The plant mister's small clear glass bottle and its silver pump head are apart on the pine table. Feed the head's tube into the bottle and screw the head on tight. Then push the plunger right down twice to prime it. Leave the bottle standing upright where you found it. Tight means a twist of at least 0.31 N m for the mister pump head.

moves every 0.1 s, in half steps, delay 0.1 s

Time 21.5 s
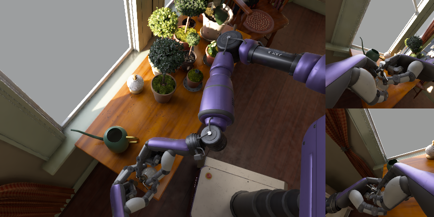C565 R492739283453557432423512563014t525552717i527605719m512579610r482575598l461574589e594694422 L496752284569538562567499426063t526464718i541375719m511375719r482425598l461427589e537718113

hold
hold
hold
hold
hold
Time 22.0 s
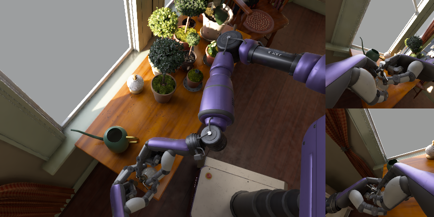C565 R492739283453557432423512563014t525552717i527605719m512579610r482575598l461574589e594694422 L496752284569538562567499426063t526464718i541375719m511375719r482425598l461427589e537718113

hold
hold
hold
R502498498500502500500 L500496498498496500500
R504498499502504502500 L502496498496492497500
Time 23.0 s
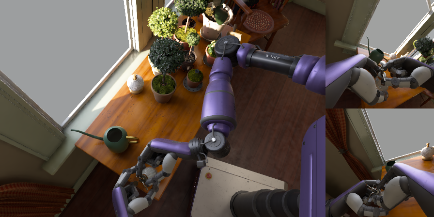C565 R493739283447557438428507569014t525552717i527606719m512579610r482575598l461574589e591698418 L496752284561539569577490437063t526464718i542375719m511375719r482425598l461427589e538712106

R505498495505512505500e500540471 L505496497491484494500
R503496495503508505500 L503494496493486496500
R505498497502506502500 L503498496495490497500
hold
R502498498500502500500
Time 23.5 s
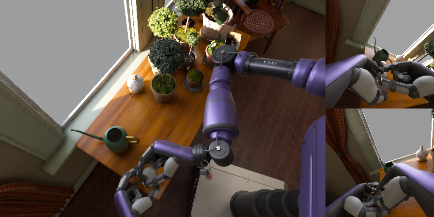C565 R493739282440558444433502574014t525552717i527606719m512579610r482575598l461574589e590705411 L496752284553540575584482449063t526464718i542375719m511375719r482425598l461427589e535702100

L502496500
hold
hold
hold
L502496500
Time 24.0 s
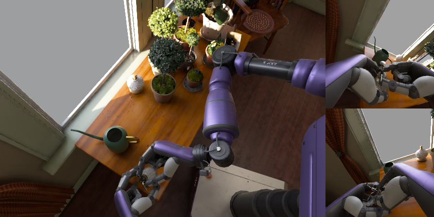C565 R493739282440558444433502574014t525552717i527606719m512579610r482575598l461574589e590706410 L496752284554540574584482449063t526464718i542375719m511375719r482425598l461427589e535702100

hold
hold
L502496500
Rt503519495i503482494
Rt501504499i501496499
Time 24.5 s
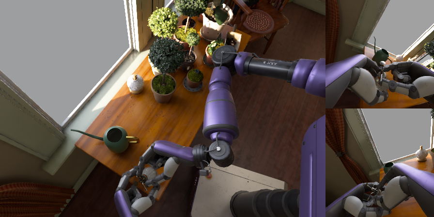C565 R493739282440558444433502574014t525552717i527606719m512579610r482575598l461574589e590706410 L496752284554540574584482449063t526464718i542375719m511375719r482425598l461427589e535702100

Rt500499500i500501500l500500501
Rt500498500i499502500l500500501
Rt500497500i499503500l501500500
Rt500495500i499506500m500499502r500499502l501499501
Rt501493500i499510499m500496507r501495505l502497505
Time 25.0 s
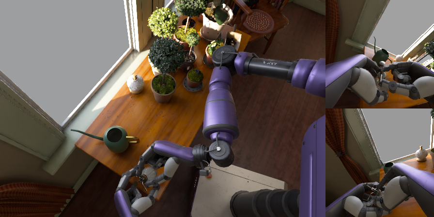C565 R493739282440558444433502574019t524549717i527610720m512579610r482575598l461574589e590706410 L496752284554540574584482449063t526464718i542375719m511375719r482425598l461427589e535702100

Rt502497501i500507500m500499506r500496511l502495507
Rt502500501m499499512r500500508l501499506
Rr500499505l501499504
Rm499500505r500500504l501500503
Rm500500504l501500503
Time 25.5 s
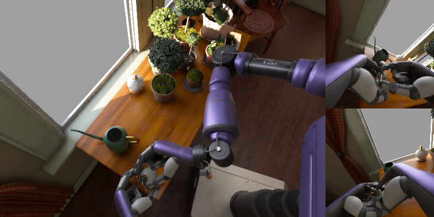C565 R493739282440558444433503574026t526545718i527619720m511576624r483571609l462569598e590706410 L496752284554540574584482449063t526464718i542375719m511375719r482425598l461427589e535702100

Rm500500504r500500504l501500503
Rr500500504l500500503
R506494501m500501504r500500504l500500503
R512484509502496498500l501500503
R521472517505492497500l501499502
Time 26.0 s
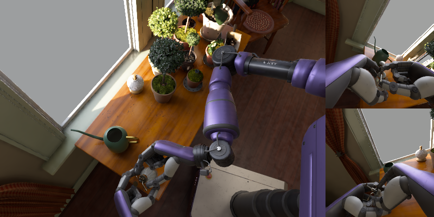C565 R493738283440558444433503574025t526546718i527619720m511576628r483571615l462569603e590706411 L496752284554540574584482449063t526464718i542375719m511375719r482425598l461427589e535702100

R526458524507488495500e509452547
R525452526512484492500e507434555 L504496501498500502500
R519448518515476489500e503418554
R510450510517470485500e500408551 L504494499497500504500
R500456502520466484500e493402542
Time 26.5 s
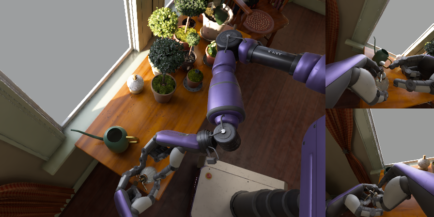C565 R499728288453567442423501563025t526546718i527618720m511576629r483571616l463568604e592692422 L496752284554541574584482449063t526464718i542375719m511375719r482425598l461427589e535702101

R493458494522464484500e487398532 L504496499497502504500
R489458492522462484500e484400519 L506498499497502505500
R488456491521462486500e482408507
R489456492521464486500e480408500 L504496501497502504500
R492458490521464486500 L504494501495502505500
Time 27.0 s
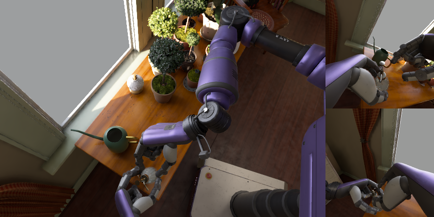C565 R499719287484583447406504534025t526546718i527618720m511576630r483571616l463568604e587665428 L497752284553545572584484448063t526464718i542375719m511375719r482425598l461427589e534700100

R492464488520464490500 L506496499494502507500
R497470487518464493500 L510496500492504511500
R506482489516464501500 L516498501488506516500
R512492490515464507500 L520496502483508523500
R520502492514462513500e503496505 L524500501478510528500
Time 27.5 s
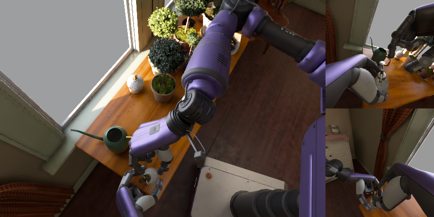C565 R500713285508592463400508500025t526546718i527618720m511576630r483571616l463568604e582647424 L499753283550556566584489446063t526464718i542375719m511375719r482425598l461427589e532698101

R524508493511462517500m499500501e508504510 L526500503477512530500e471488531
R524512495509466516500e510512512 L524502503478512528500e471490533
R520512494505472513500e509514508 L522502505481510525500e475498534
R513510495504480509500 L518506502486510518500e480500528
R509510496503486505500 L514508501492508511500e485502523
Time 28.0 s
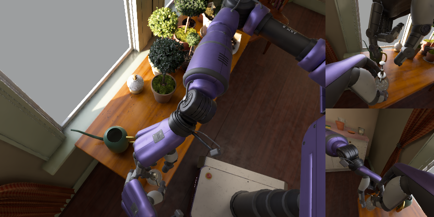C565 R504716284506597475405497468025t526546718i527618720m511576630r483571616l463568604e583644426 L503755283537579549581499441063t526464718i542375719m511375719r482425598l461427589e528695105

R507510497502492502500i501500500m499500500 L508510500e490504516
R502510498502498500500 L506508501e493504513
R500506498 L502506500e494504511
Le494502511
R504500499 L502500498
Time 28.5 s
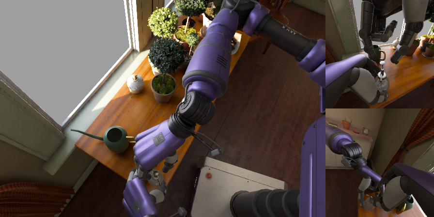C565 R505719284506597477407497463025t526546718i528618720m510576630r483571616l463568604e583645426 L504758283536582546579500439063t526464718i542375719m511375719r482425598l461427589e527696107

Rm499500500 L502500498
hold
hold
Ri501500500m498500500
L502496498
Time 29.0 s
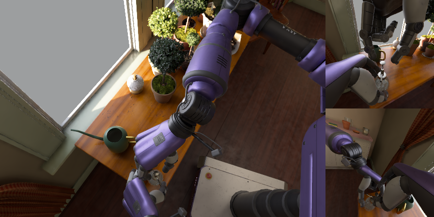C565 R505719284506597477407497463025t526546718i529618720m509576630r483571616l463568604e583645426 L504758283536582546579500439063t526464718i542375719m511375719r482425598l461427589e527696107

Ri501500500
Ri501500500
Ri501500500
Ri501500500m499500500 L502498500t502468493i498517497
R502502498 Lt502475495i499513498m500512496r500501502l501501502
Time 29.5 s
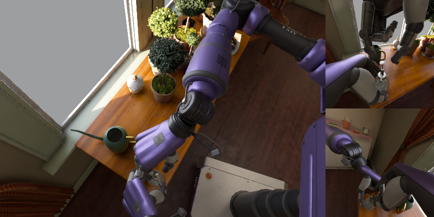C565 R505719284506597477407497463025t526546718i531618720m508576630r483571616l463568604e583645426 L504758283536582546579500439063t526464718i542375719m511375719r482425598l461427589e527696106

R502504498500498500500 Lt501490498i499502499m500502498r500501506l502504505
R500508498502498500500m499500500 Lt500502500i500494500m500493500r501504514l502505510
R500510498502498500500i501500500 Lt500505500i499492500m500492500r500502509l501503511
R503514496502498498500 L504500499505500497500t500506500i500493500m500493500r500501504
R503516496502498498500m499500500 L502504498509500494500i500497500r500500504l500499505
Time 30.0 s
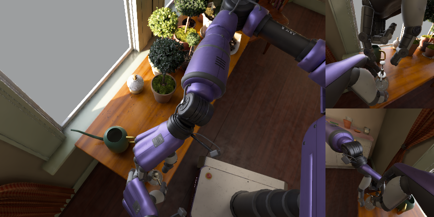C565 R505721284506597478408497462025t526546718i533618720m506576630r483571616l463568604e583646425 L504758283536581546579500439073t526467718i541368719m511368719r483429610l462432601e527696106

R501516496504498501500 L501506496515500489500t500501500m500499500l501500503
R500516498504498501500 L499504494520500484500i500501500m500501500
R500514498m499500500 L497502493524498481500r500501503
R500512498502498500500 L495504493524498481500
R500510498i500501500m499500500 L497504493520498484500
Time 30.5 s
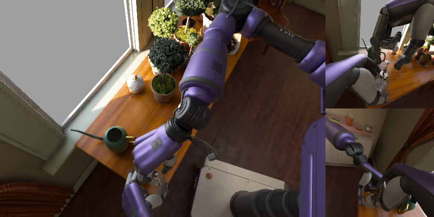C565 R504726284507598481408499460025t526546718i534618720m506576630r483571616l463568604e581647423 L504758283547567558578500438077t526470717i542367719m511367719r483429615l463432604e531696102

R500506498i501500500m499500500 L497502495515496489500
R502502498 L500500498509496494500e498508508
Rm499500500 L502500498502498498500
Rm499500500
L502498500
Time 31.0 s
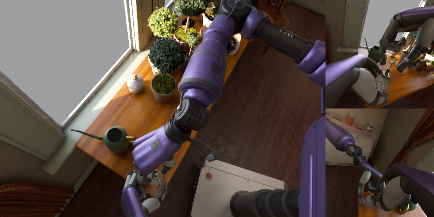C565 R504728284507598482409499459025t526546718i535618720m505576630r483571616l463568604e581648423 L503759282551557565579500439077t526470717i542367719m511367719r483430616l463432604e532696100

Rm499500500
Ri500500499m498500500 Li500501500
R502504498 Lt500491500i500509500m500509500
R502510498i500501500 Lt500488500i500512500m500511500
R502518498 Lt500489500i500511500m500511500
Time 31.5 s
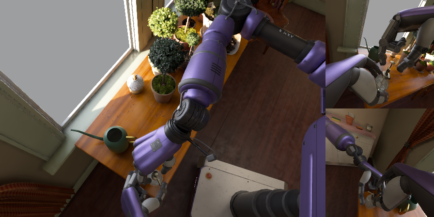C565 R504728283507598482409499459025t526546718i536618719m503576630r483571616l463568604e581649423 L503759282550557565579500439068t526465718i542372719m511372719r483430616l463432604e532696100

R502526498e495516493 Lt500493499i499504499m500503499r500500499l500500499
R504532499 Lt501480496i499510498m500509497r500499495l501499496
R504536499500500500500 Lt502468493i498515496m500514495r500500495l501499495
R504536501 Lt502466493i498517497m500516496r500500495l502499496
R502532498 Lr500500495l501499496
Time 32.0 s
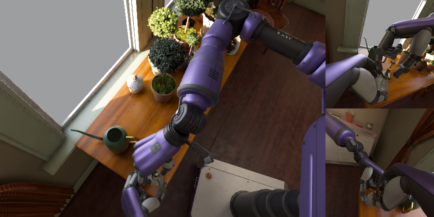C565 R504737284508598482409500459025t526546718i537619720m503576630r483571616l463568604e580652422 L503759282550557565579500439063t526464718i542375719m511374719r483430611l463431600e532696100

R502524498 Lr500499495l501499496
R502520498 Lm499516495r499499495l500499496
R502510500 Li498517496r499499495l500499496
L504498501
Lr500499495l500499496
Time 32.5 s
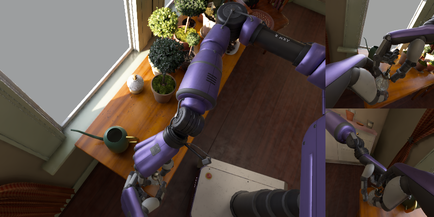C565 R504743284507598482409499459025t526546718i537619720m503576630r483571616l463568604e581657422 L503759282550557565579500439063t526464718i542375720m511374719r483429603l462429594e532696100

R504500499
R502500498 Lr500498497l500499497
hold
Lr499497499
hold
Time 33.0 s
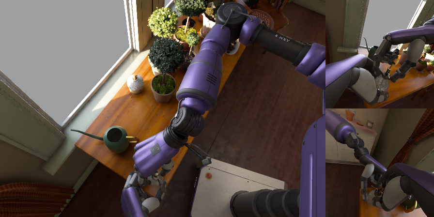C565 R504743283507598482409499459025t526546718i537619720m503576630r483571616l463568604e581657422 L503759282550557565579500439063t526464718i542375720m511374719r483427599l462427590e532696100

hold
hold
hold
hold
hold
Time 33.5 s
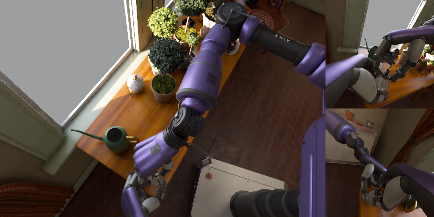C565 R504743283507598482409499459025t526546718i537619720m503576630r483571616l463568604e581657422 L503759282550557565579500439063t526464718i542375720m511374719r482426599l461427590e532696100

hold
hold
hold
Rr499500500
hold
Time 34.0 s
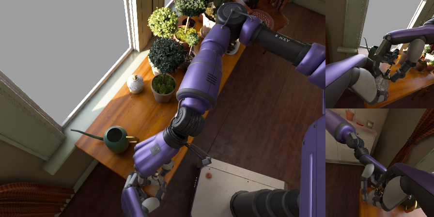C565 R504743283507598482409499459025t526546718i537619720m503576630r483571616l463568604e581657422 L503759282550557565579500439063t526464718i542375720m511374719r482426599l461427590e532696100

hold
hold
hold
Rr501500500
hold
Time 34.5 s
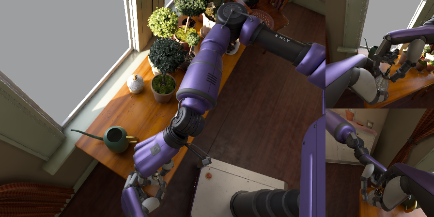C565 R504743283507598482409499459025t526546718i537619720m503576630r482571616l462568604e581657422 L503759282550557565579500439063t526464718i542375720m511374719r482426599l461427590e532696100

hold
hold
hold
hold
hold
